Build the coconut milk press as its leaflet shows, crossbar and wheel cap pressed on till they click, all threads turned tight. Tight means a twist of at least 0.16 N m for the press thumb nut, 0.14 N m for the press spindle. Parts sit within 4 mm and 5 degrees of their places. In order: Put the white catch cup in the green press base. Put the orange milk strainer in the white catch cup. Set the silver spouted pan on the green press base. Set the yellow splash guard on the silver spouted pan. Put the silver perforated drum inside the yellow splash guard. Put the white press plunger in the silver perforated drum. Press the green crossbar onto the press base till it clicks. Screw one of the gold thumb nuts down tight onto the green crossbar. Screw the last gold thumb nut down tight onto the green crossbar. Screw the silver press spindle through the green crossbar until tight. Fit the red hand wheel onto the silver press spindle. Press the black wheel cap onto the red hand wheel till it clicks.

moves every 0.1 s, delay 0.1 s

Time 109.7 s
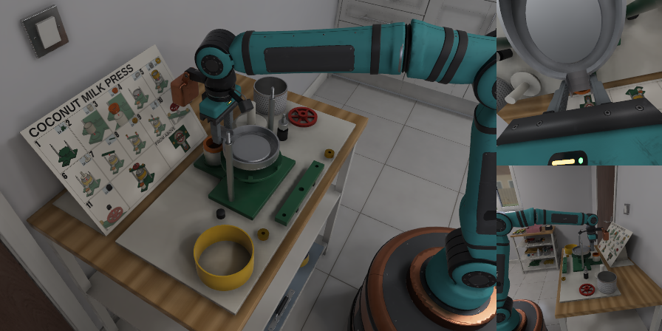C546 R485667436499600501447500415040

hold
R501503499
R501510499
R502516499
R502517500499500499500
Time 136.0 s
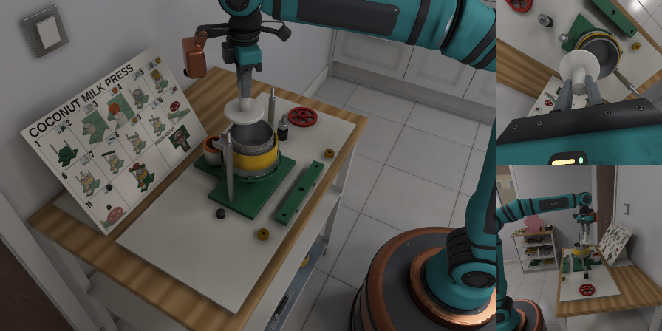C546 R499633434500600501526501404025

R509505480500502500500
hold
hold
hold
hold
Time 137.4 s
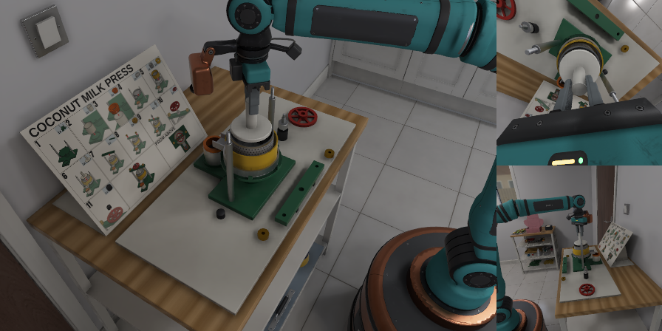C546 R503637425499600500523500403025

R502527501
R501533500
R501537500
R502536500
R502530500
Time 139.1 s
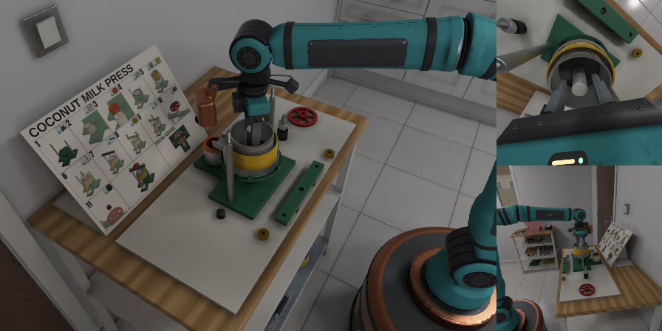C546 R503657425500600499523499403046

R501491500
R502483500
R508473497500498501500
R517467493499494501500
R534472486497488503500
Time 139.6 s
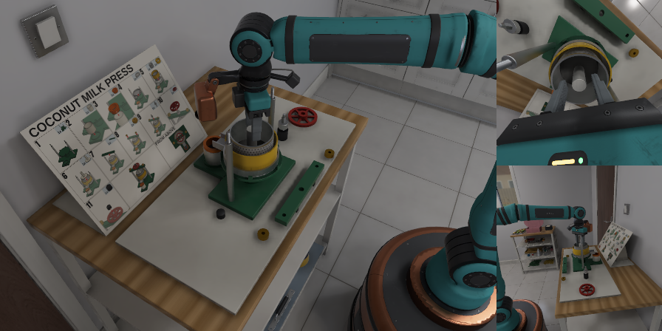C546 R504652424499600499524499403046

R549483479495482503500
R559498475494477505500
R560511474494474506497
R552529477494472506500
R541545482494472507500
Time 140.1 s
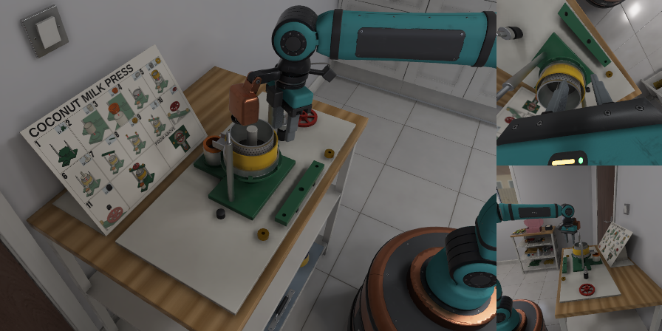C546 R523649416495600492549496413043

R528558486494473507500
R520564490495475507500
R515564492496477507500
R512559494497479507500
R510547495497483506500
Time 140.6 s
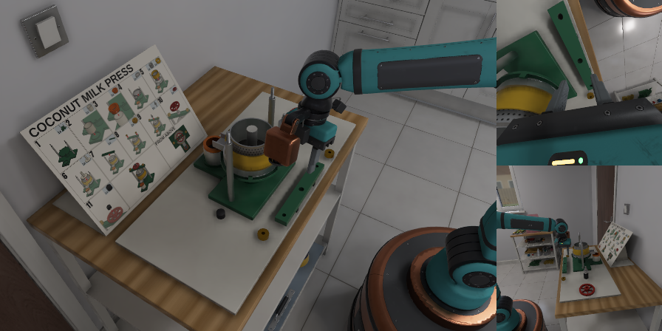C546 R533672411490598482577497436043

R507535497498488504500
R504520498499493503500
hold
hold
hold
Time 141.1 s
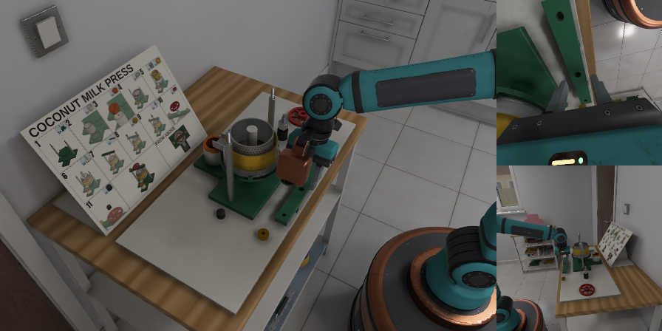C546 R535684410487597479585500448043

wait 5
R500506500
R499513500
R499519500
R499519500500500499500
R500513500
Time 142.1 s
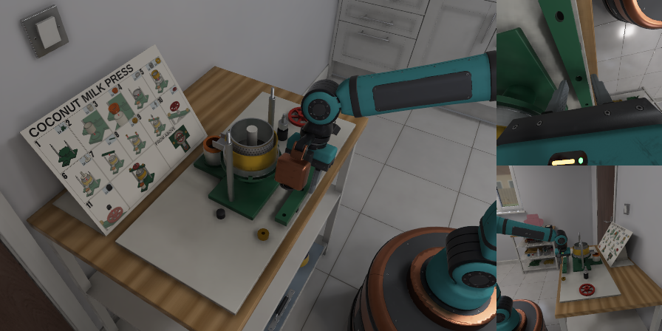C546 R535688410487597479585500448043

hold
hold
hold
R501499500500500501460
R501499500500500501460
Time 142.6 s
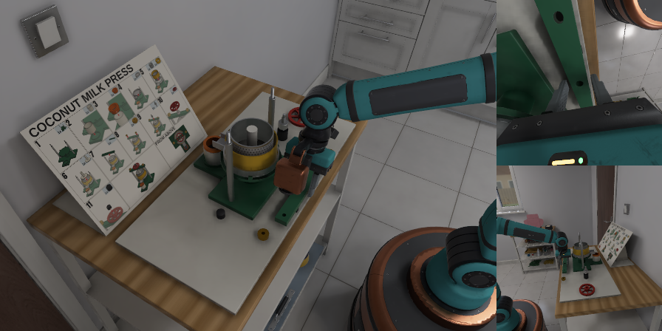C546 R534691410488597479585499448043

R501499500500500500465
hold
hold
hold
R501491500
R500482500
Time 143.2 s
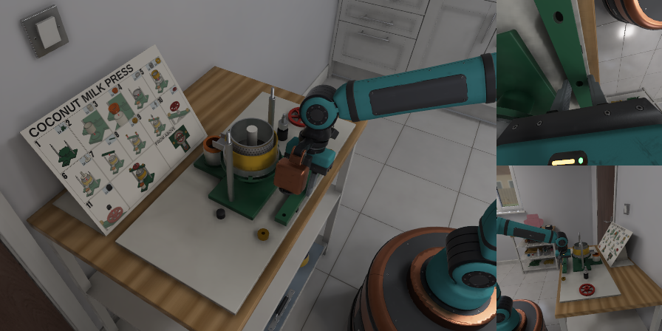C546 R534691410488597479585499448032

R499464500
R498448501
R496433502
R494426503
R493423504
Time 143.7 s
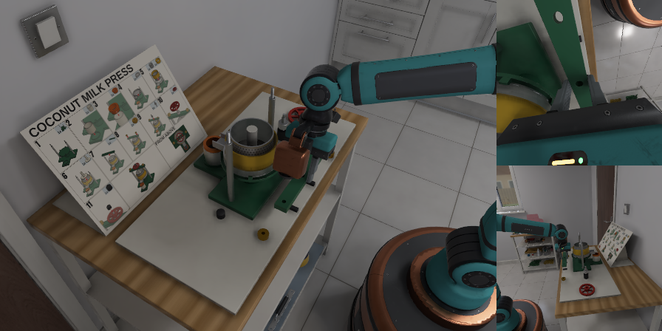C546 R533675410489597479585499448032

R493424504
R493424504
R492425504
R487426506
R480431509
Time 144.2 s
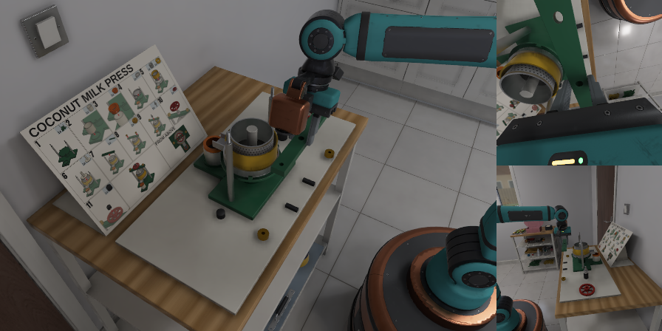C546 R530646412488597479585499448032

R466445515
R453462521500501501500
R445480524
R444494525
R454501520
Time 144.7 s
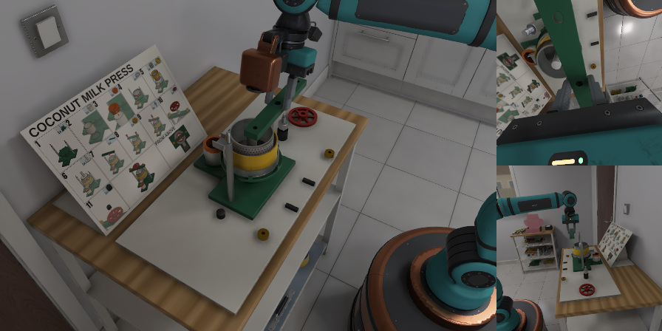C546 R514629419488597479585499447032

R467504515
R482502508
R493499504
hold
hold
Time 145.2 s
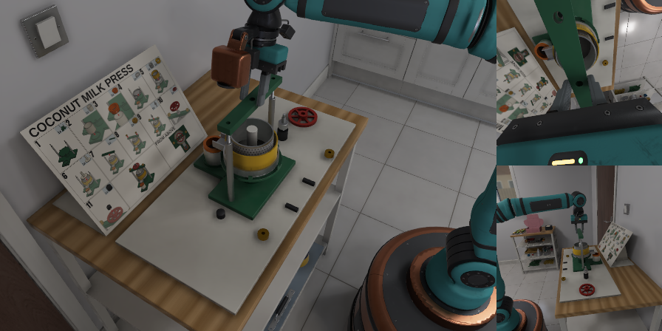C546 R503631424488597479585500447032

R501502501499501500500
R501508501
R501515502
R501519501
R502519501
R502519500
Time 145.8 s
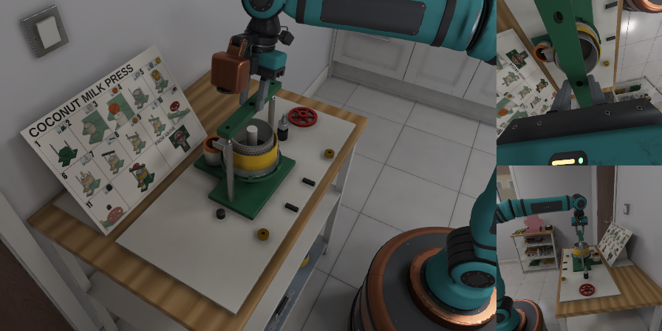C546 R503635424488597478584499446032

R502516500
R501514499
R500512499
R500516499
R500517499
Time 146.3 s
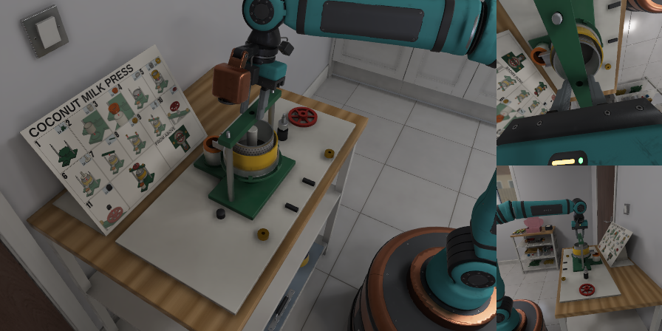C546 R503640424487597479585499447032

hold
R500516499
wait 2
R500507500
R501500500501501499500
R501497501
R501495501
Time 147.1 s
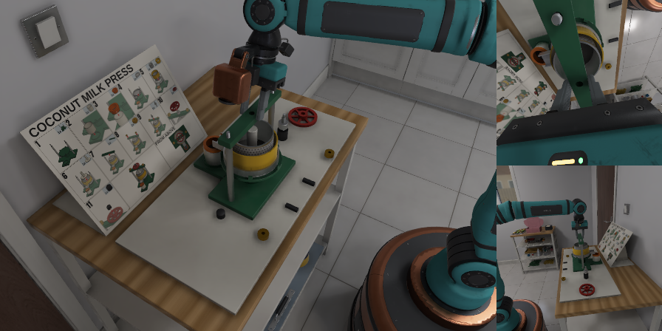C546 R503641424486597478585500447032

R501494501
hold
hold
R501496501500501500511
hold
hold
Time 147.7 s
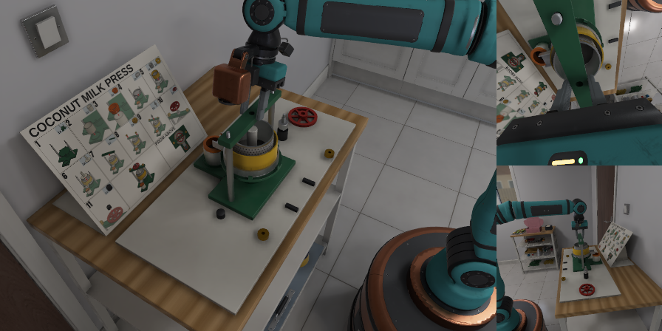C546 R503641424487597478585500447033

hold
R502498500
R502490499
R502482496501499500500
R504479481502497499500
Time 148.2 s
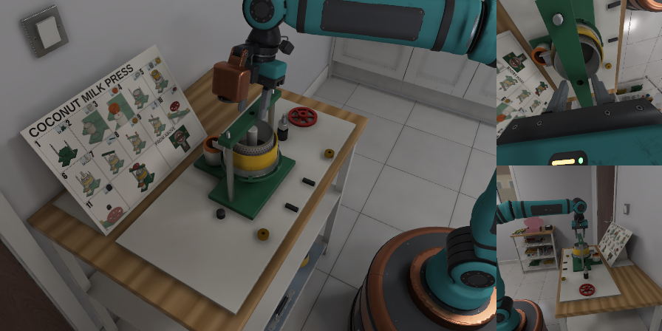C546 R503639424487597478584499446043

R507483462504495499500
R510490443505493499500
R512496432506491499500
R512504428506490499500
R512514430506489498505
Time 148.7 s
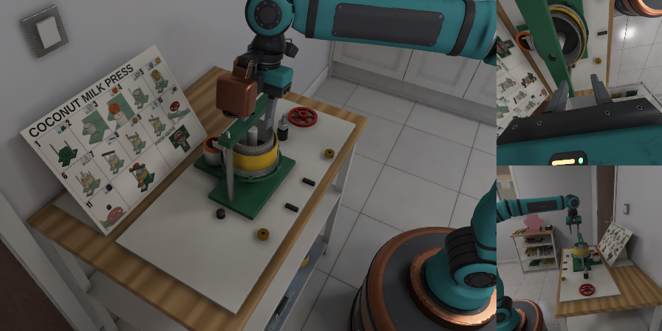C546 R505634406490598483588501453043

R511530439506489498500
R510546450506488498500
R507561465506489498500
R506569476505489497500
R505573484505490497500
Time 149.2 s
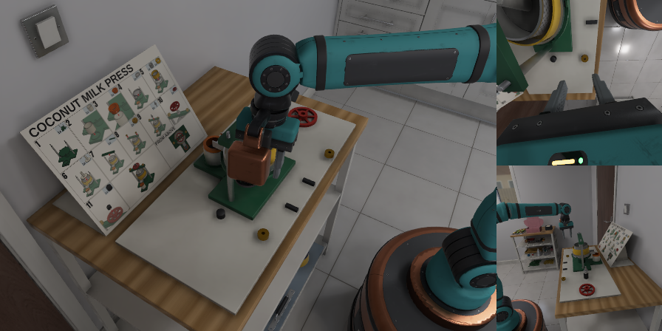C546 R508650385494599491594502467048

R505573487505490497500
R504572488505490498500
R504567489505491498500
R504555491504492498500
R503540493
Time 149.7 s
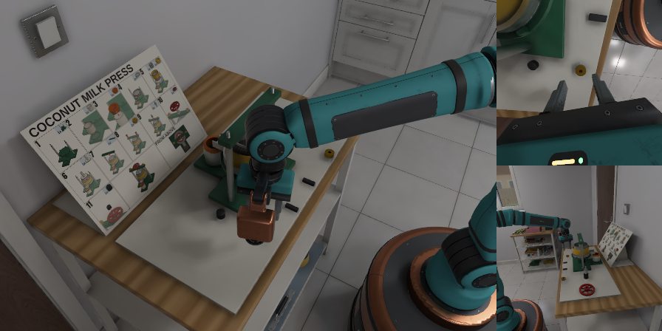C546 R509679380499600498598500480048

R503523496501496499500
hold
hold
R501499500500500500500
hold
hold
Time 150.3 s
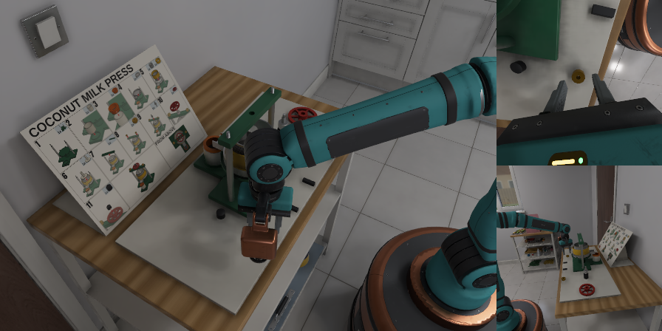C546 R510687378501600500599499485048

R501506500
R501513500
R500519501
R499520501
R500514501
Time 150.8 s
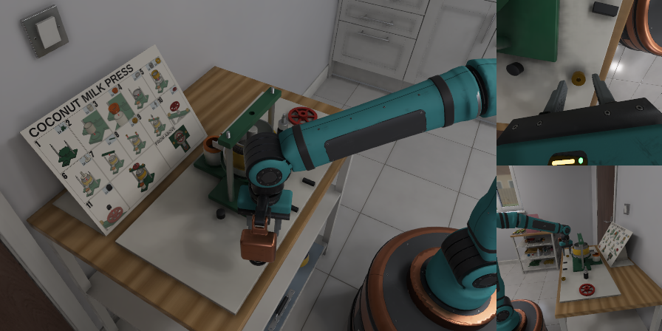C546 R510691378501600500599499484048

hold
hold
hold
R501499500500500501460
R501499500500500501460
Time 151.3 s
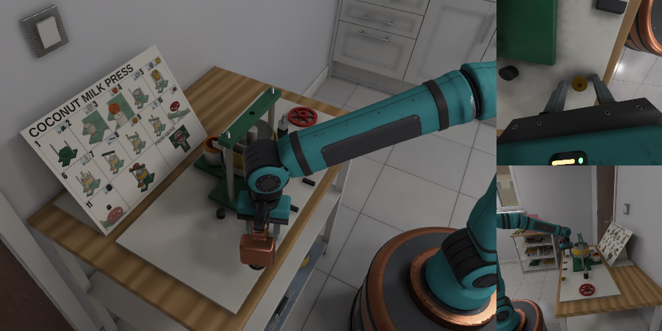C546 R509694379501600500599499484048

R501499500500500500463
hold
hold
hold
R501490500
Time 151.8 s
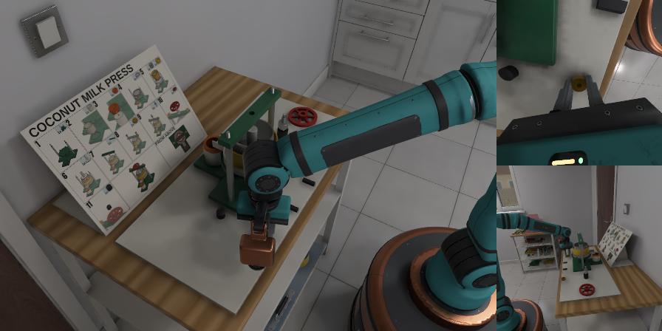C546 R509695379501600500599499484025

R501480500500499501500
R500463502500493501500
R500448503500485500500
R498436505500476500500
R497428505500470500500
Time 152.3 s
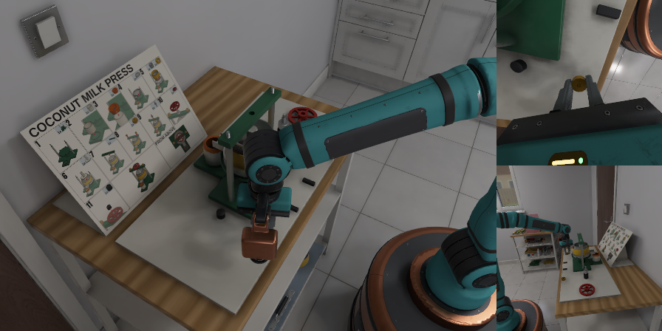C546 R509686379500600500600500490025

R497425506500467500500
R497424506500466500500
R497425507500465500500
R496425507501465500500
R494426510501464500500
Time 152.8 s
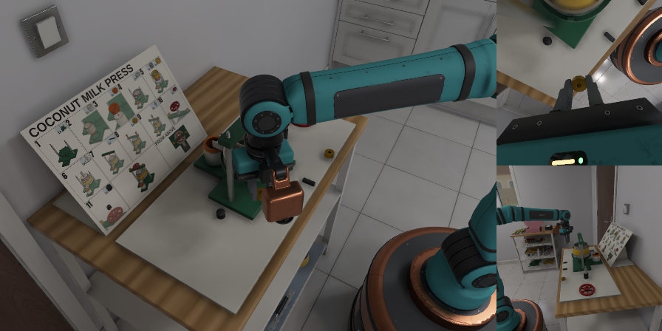C546 R507657381500600499594500534025

R490428514501462500500
R482440526500460500500
R473455537500460500500
R466476546500462500500
R464494549501466500500
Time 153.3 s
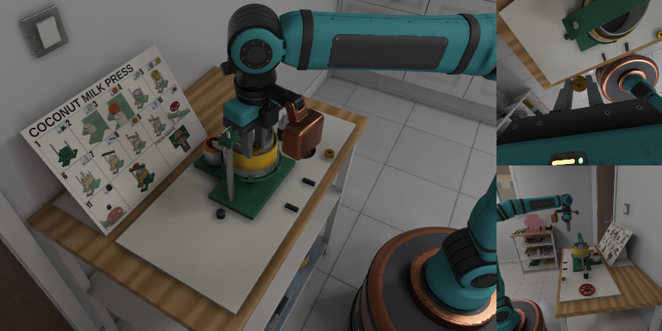C546 R502631388500600499564500577025

R469506542501473500500
R478510532501480500500
R488508518
hold
R499500502500498501500
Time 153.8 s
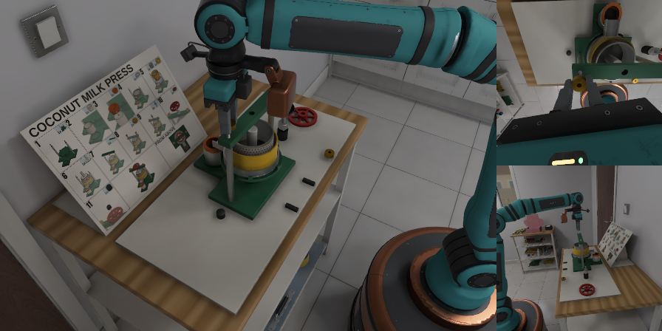C546 R491632404501600500533500595025

R501499501
hold
R502499501500500500500
R501501500
R501506500
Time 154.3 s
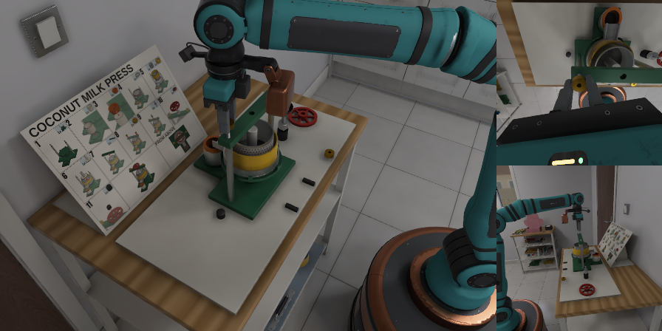C546 R490632404500600500531500595025

R501511500
R502514500
R502512500
hold
R501502500500512500500
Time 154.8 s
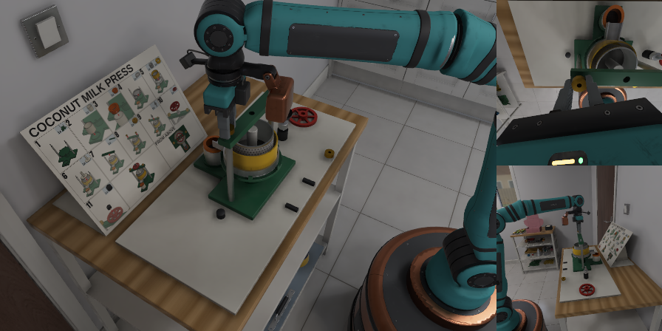C546 R490636404500600500531500595025

R501501500500535500500
R501501500500556500500
R501501500500570500500
R501501500500574500500
R501501500500576500500
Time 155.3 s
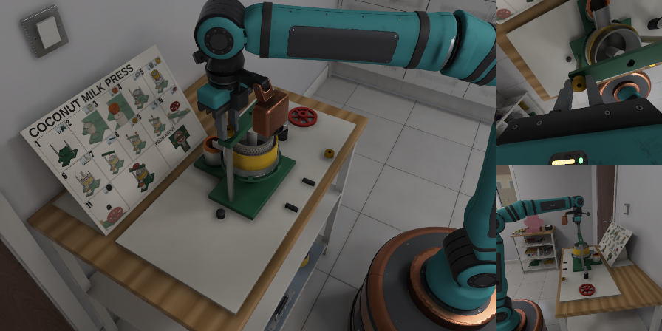C546 R490637404500600500571500571025

R501501500500576500500
R501501500500576500500
R501501500500576500500
R501501500500576500500
R501501500500577500500
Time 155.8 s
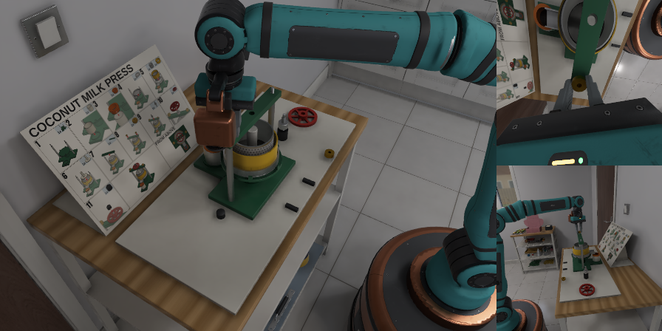C546 R490637404500600500597500476025

R501501500500577500500
R501501500500577500500
R501501500500576500500
R500501500500576500500
R500501500500576500500
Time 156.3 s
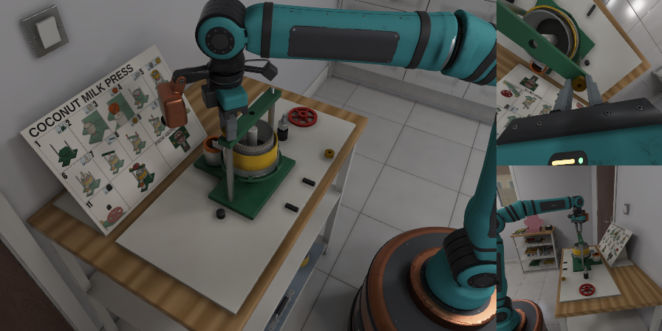C546 R490637404500600500527500404025

R500501500500576500500
R500501500500576501500
R500501500500576500500
R500501500500576500500
R500501500500576500500
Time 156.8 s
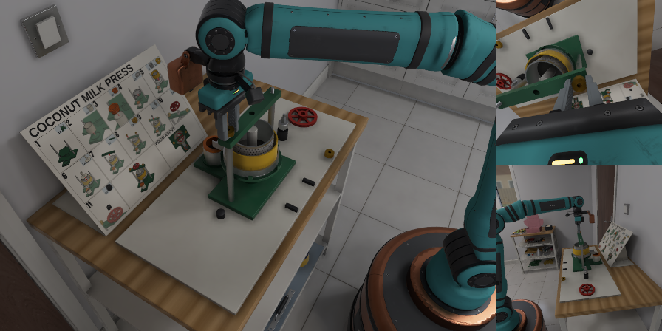C546 R490637404500600500431500427025

R500501501500577500500
R500501501500577500500
R500501501500577500500
R501501501500576500500
R501501501500576500500
